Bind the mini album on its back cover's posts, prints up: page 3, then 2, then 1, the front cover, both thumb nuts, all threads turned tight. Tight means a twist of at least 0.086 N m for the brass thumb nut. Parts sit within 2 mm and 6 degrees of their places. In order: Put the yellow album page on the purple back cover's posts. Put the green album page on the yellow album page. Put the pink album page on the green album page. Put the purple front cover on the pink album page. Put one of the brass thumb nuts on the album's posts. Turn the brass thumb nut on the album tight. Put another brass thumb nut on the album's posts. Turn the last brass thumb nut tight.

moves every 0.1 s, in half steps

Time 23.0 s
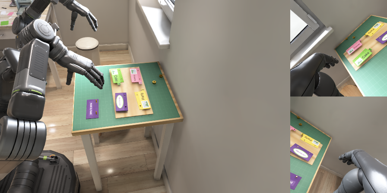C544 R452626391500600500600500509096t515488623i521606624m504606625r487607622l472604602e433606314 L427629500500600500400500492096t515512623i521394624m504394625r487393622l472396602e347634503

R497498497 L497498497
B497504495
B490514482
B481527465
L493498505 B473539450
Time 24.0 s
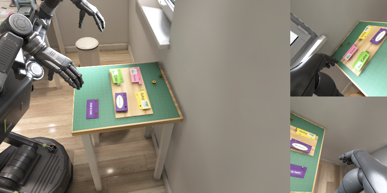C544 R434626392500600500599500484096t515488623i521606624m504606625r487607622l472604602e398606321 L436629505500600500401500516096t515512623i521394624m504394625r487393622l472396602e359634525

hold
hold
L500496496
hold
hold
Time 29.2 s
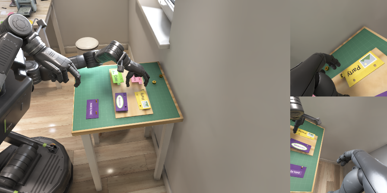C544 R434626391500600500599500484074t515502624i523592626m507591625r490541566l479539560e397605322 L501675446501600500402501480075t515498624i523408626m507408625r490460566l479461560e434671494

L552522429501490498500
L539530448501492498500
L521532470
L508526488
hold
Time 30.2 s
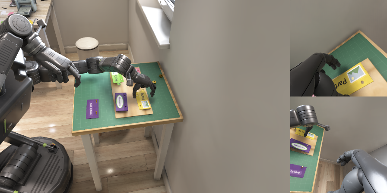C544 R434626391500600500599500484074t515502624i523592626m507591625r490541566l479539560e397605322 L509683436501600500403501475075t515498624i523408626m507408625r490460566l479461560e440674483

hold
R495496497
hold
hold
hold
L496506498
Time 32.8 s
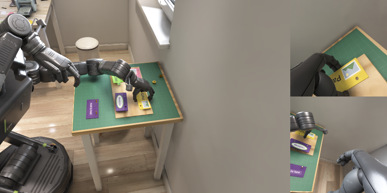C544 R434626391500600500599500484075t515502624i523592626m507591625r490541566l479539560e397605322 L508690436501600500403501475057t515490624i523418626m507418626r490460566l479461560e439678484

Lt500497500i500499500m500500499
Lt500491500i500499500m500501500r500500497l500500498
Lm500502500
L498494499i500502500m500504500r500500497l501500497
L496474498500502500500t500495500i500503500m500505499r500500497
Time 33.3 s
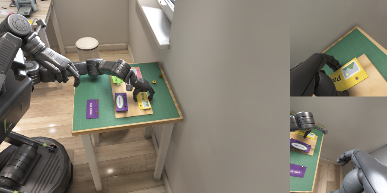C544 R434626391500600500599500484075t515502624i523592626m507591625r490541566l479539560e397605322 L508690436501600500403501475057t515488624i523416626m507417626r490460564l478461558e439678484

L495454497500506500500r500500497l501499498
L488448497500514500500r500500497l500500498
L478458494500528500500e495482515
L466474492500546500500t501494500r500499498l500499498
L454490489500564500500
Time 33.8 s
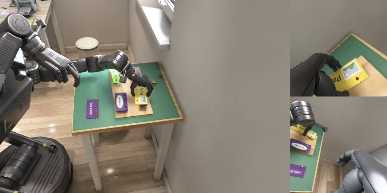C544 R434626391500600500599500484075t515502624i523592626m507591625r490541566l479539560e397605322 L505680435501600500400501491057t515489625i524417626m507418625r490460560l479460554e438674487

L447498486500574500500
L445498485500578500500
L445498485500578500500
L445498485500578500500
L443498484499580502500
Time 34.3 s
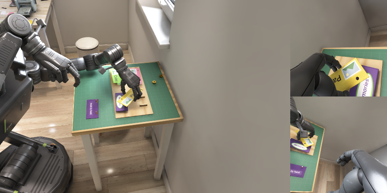C544 R434626391500600500599500484075t515502624i523592626m507591625r490541566l479539560e397605322 L490680431501600500421501561057t516489625i524417626m507418625r490459559l478459553e432678496

L443498484499580502500
L445498485499580502500
L445498485499580502500
L444504482499582502500e512508484
L500500500500500500500
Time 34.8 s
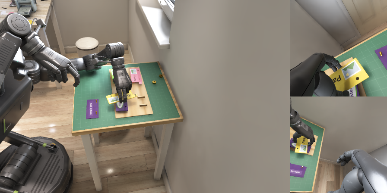C544 R434625391500600500599500484075t515502624i523592626m507591625r490541566l479539560e397605322 L480679429502600499462501592057t516489625i524417626m507418625r490459559l478459553e432680496

L498498499500502500500
hold
hold
hold
L500498500500500500500
Le497492505
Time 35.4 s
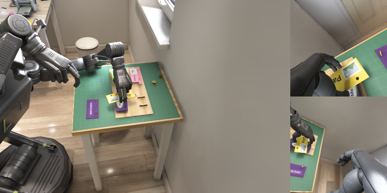C544 R434626391500600500599500484075t515502624i523592626m507591625r490541566l479539560e397605322 L480679430502600499462501593057t516489625i524417626m507418625r490459559l478459553e432680496

L499500497
Lt499494500r500499499e495484511
hold
hold
hold
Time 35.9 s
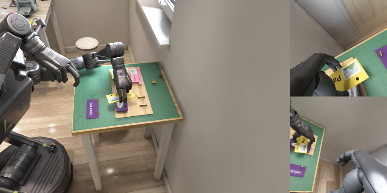C544 R434625391500600500599500484075t515502624i523592626m507591625r490541566l479539560e397605322 L480679429502600499462502593057t515489625i524417626m507418625r490458558l478459553e431677498

hold
L498498499
L496496498e495484511
Le487464523
Le483454527
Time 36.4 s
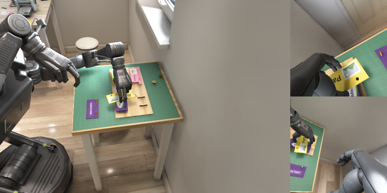C544 R434625391500600500599500484075t515502624i523592626m507591625r490541566l479539560e397605322 L480679429502600499462501593057t515489625i524417626m507418625r490458558l479459553e430674500

Le484456524
Le483458521
Lt501493499m500503500e485458517
Le484456515
Le485458513
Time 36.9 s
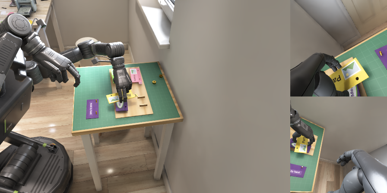C544 R434626391500600500599500484075t515502624i523592626m507591625r490541566l479539560e397605322 L480679429502600499462501593056t515489624i524417626m507417625r490458558l479459553e425662506

Le488458507
Le485460508
Le487460505
L498498499e488458501
Le488458501
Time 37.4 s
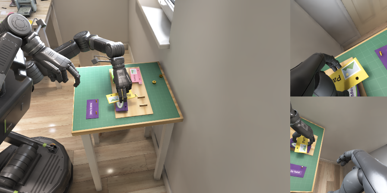C544 R434625391500600500599500484075t515502624i523592626m507591625r490541566l479539560e397605322 L480679429502600499463501593056t516488624i524417626m507417626r490458558l479459553e421650508

Re501502498 Le487458498
Le488462497
Le492466494
hold
hold
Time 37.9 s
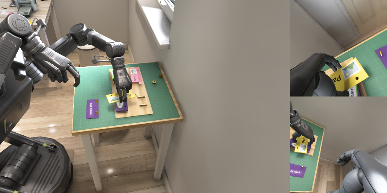C544 R434625391500600500599500484075t515502624i523592626m507591625r490541566l479539560e397605322 L480679429502600499462501593056t516488624i524417626m507417626r490458558l479459553e418641507

hold
L488498497500516500500
L475498492500536500500
L460500490500556500500
L451502486500570500500e520516485
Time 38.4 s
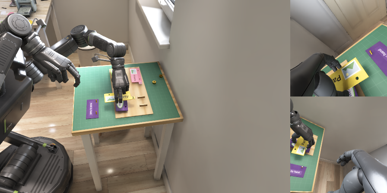C544 R434626391500600500599500484075t515502624i523592626m507591625r490541566l479539560e397605322 L475679428502600499485501599056t516488624i524417626m507417626r490458558l479459553e420644507

L448502484500576500500e527508475
L446502483500578500500e529506472
R496496498 L445500485500578500500e528506469
L445502485502578501500e534506461
L445502485502580501500e533504458
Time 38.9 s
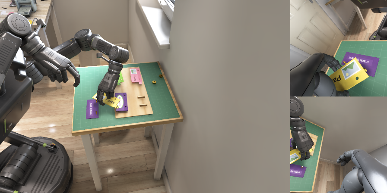C544 R434625391500600500599500484075t515502624i523592626m507591625r490541566l479539560e397605322 L462680425501600498553501585056t516488624i524417626m507417626r490458558l479459553e427645500

L445502485502580501500e532502456
L446500483502578501500e531500453
L448502484502574501500e529500454
L457508488501564503500e523502462
L465514490500550500500
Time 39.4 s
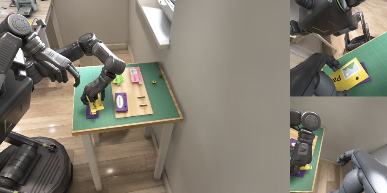C544 R434625391500600500599500484075t515502624i523592626m507591625r490541566l479539560e397605322 L449682421499600499595501532056t516488624i524417626m507417626r490458558l479459553e434645489

L477524493500532500500
L487528496502518501500
L495520497
L498506499500500500500
L498498499
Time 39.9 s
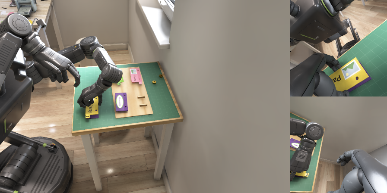C544 R434626391500600500599500484075t515502624i523592626m507591625r490541566l479539560e397605322 L446687420499600500599501516056t516488624i524417626m507417626r490458558l479459553e436648487

hold
hold
L496502498
L496506498
L496506498
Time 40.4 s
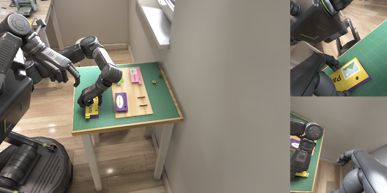C544 R434625391500600500599500484075t515502624i523592626m507591625r490541566l479539560e397605322 L445687420499600499599501517056t516488624i524417626m507417626r490458558l479459553e436648487

L496506498
L498510499
L498514499
L498516499
L498516499
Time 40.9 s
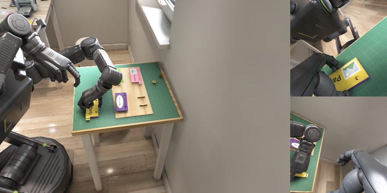C544 R434625391500600500599500484075t515502624i523592626m507591625r490541566l479539560e397605322 L445691420499600499599502517056t516488624i524417626m507417626r490458558l479459553e436650488

L498510499
hold
hold
Lt500497500i500501500m500502500
L498498499t500499500i500499500m500499500
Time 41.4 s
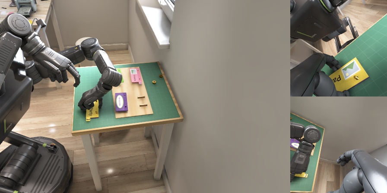C544 R434625391500600500599500484075t515502624i523592626m507591625r490541566l479539560e397605322 L445693420499600499599501517057t516489624i524417626m507417626r490458558l479459553e436651488

L498496499t500501500e498492499
L498490499t500502500i500499500m500498500
L498476499t500503500i500498500m500498500
L498460499t500503500i500497500m500497500
L501448503500492500500t500508500i500493500m500493500r500500502l500500502
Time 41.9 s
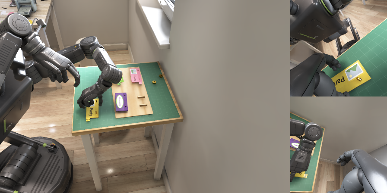C544 R434625391500600500599500484075t515502624i523592626m507591625r490541566l479539560e397605322 L445687420499600499599501517064t515492624i524413626m507413626r490458558l479459553e435648487

L502446510500482500500r500500504l500500503
L505460522500466500500l500502505
L509476531500452500500r500500503l501502503e469496550
L515490543500438500500l501501503e459500562
L517494548500430500500r500500502e447504572
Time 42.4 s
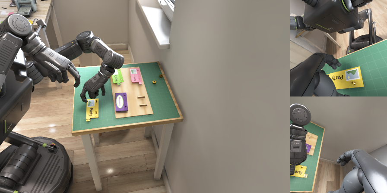C544 R434625391500600500599500484075t515502624i523592626m507591625r490541566l479539560e397605322 L449680428499600499583502555075t515498624i524408626m507408626r490458563l479461559e429646498

L518492551501426498500
L518494551501424498500r500500502
L519494549500424500500r500501501
L519494549500424500500e437518556
L517494548500426500500r500501501e436512549
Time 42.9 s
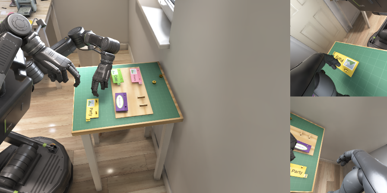C544 R434625391500600500599500484075t515502624i523592626m507591625r490541566l479539560e397605322 L453679441500600499535501594075t515498624i524408626m507408626r490459565l479461559e413650515

L517494548500426500500
L517494548500426500500
L518494551500424500500
L518494551501424498500
L517494548501424498500
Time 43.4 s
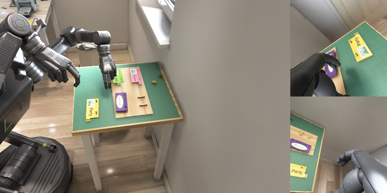C544 R434625391500600500599500484075t515502624i523592626m507591625r490541566l479539560e397605322 L459678456501600499461501592075t515498624i524408626m507408626r490460566l479461559e397656525

L517492548500424500500
L519494549500424500500
L519494549500424500500
L519494549500424500500
L519494549500424500500
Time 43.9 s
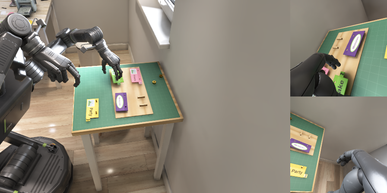C544 R434625391500600500599500484075t515502624i523592626m507591625r490541566l479539560e397605322 L465677469502600499411502545075t515498624i524408626m507408626r490460566l479461559e389660529

L519494549500424500500
L517494548500426500500
L516496545500428500500
L515502538500438500500
L510512529502452501500
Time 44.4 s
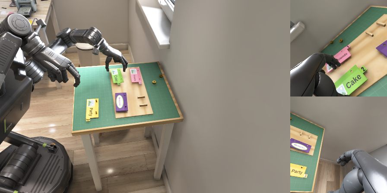C544 R434625391500600500599500484075t515502624i523592626m507591625r490541566l479539560e397605322 L469677480502600500401502489075t515498624i524408626m507408626r490460566l479461559e390659528

L507524519502470501500
L503528508500484500500
L499520502
hold
hold
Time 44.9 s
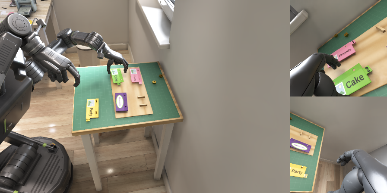C544 R434625391500600500599500484075t515502624i523592626m507591625r490541566l479539560e397605322 L470683483502600500403502474075t515498624i524408626m507408626r490460566l479461559e391660528

hold
L498506499
L496516498
L496522498
L498522499
L498520499
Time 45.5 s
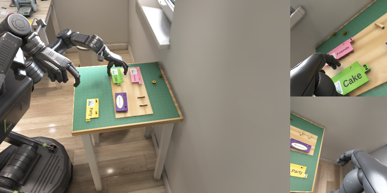C544 R434625391500600500599500484075t515502624i523592626m507591625r490541566l479539560e397605322 L470687483502600500403502474075t515498624i524408626m507408626r490460566l479461559e390661529

L496516498
L497508496
hold
hold
hold
Lt500494500i500504500m499505500
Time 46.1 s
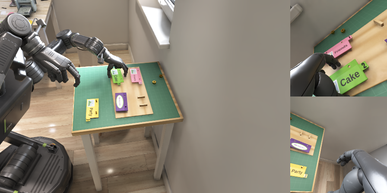C544 R434625391500600500599500484075t515502624i523592626m507591625r490541566l479539560e397605322 L470690483502600500403501474075t515498624i524408626m507408626r490460566l479461559e389662529

L498498499t500488500i500509500m499511500
Lt500488500i500510500m500512500
Lt500495500i500510500m500505500
Lt499501500i500499500m500500499
Lt500496500i500499500m500502499r500500499
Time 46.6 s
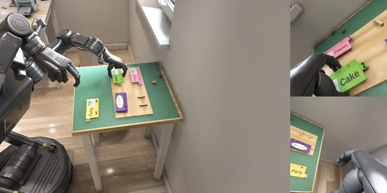C544 R434625391500600500599500484075t515502624i523592626m507591625r490541566l479539560e397605322 L470690483502600500403502474059t515491624i524417626m506417625r490460566l479461559e389662529

Lt500492500m500503500r500500497l500500498
Lt501493500i500502500m500503500
Lm500504500r500500497l500500497
Li500503499m500505499r500500497
Ll500500498
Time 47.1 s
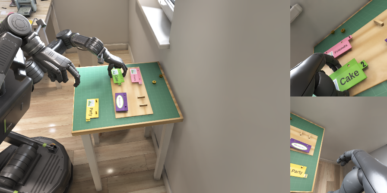C544 R434625391500600500599500484075t515502624i523592626m507591625r490541566l479539560e397605322 L470690483502600500403501474056t516489625i524417625m506417625r491460561l479461556e389662529

Lr499499498l500499498
hold
L498486499
L497466496r500499498l500499499
L494452486e515480492
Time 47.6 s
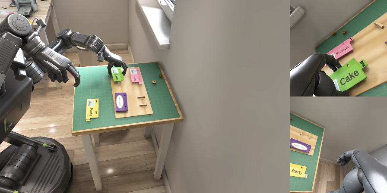C544 R434625391500600500599500484075t515502624i523592626m507591625r490541566l479539560e397605322 L470687483502600500403502474056t516489625i524417625m506418625r490459559l478459554e390662529

L487454472e519476489
L480466450500502500500e522474486
L470486428502504501500e529474485
L466494410502504501500
L460496403499504502500
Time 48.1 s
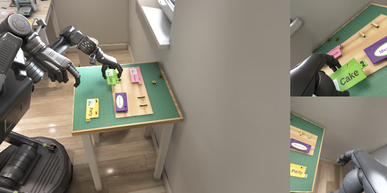C544 R434625391500600500599500484075t515502624i523592626m507591625r490541566l479539560e397605322 L463681466501600501403501476056t516489625i524417625m506418625r490458558l478459554e397654525

L459496400499506502500
L459498400
L461500401500504500500e556452453
L459500400500506500500e555446446
L461498401499506502500e556448438
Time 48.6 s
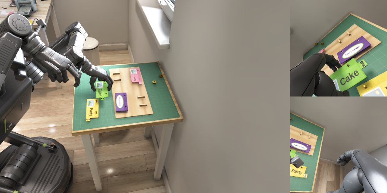C544 R434625391500600500599500484075t515502624i523592626m507591625r490541566l479539560e397605322 L453681440501600501402501481056t516489625i524417625m506418625r490458558l478459554e411643514

L459498400497506501500e557452428
L464504409e553460428
L468510423500504500500e546470431
L478516445e534482448
L486526469
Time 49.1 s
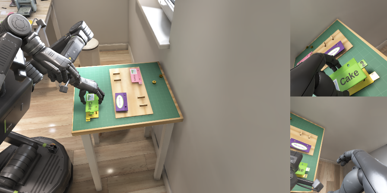C544 R434625391500600500599500484075t515502624i523592626m507591625r490541566l479539560e397605322 L446684421501600501401501484056t516489625i524417625m506418625r490458558l478459553e424633496

L493522488
Lt499494500
L498500499
hold
hold
hold
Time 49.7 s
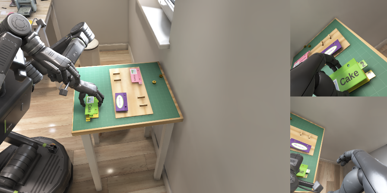C544 R434625391500600500599500484075t515502624i523592626m507591625r490541566l479539560e397605322 L445687420501600500401501484057t515489625i524417625m506418625r490458558l478459553e425633494

L499500497502500501500
L499500497504500502500
L498500499505500503500
L498500499
L499502497504500502500
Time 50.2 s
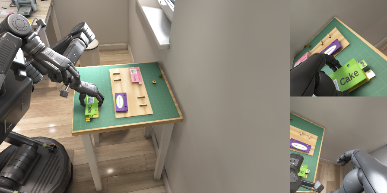C544 R434625391500600500599500484075t515502624i523592626m507591625r490541566l479539560e397605322 L445687420499600503401499484057t515489625i524417625m506418625r490458558l478459553e426633493

L499504497
L498506499
L498510499
L498512499
L496516498
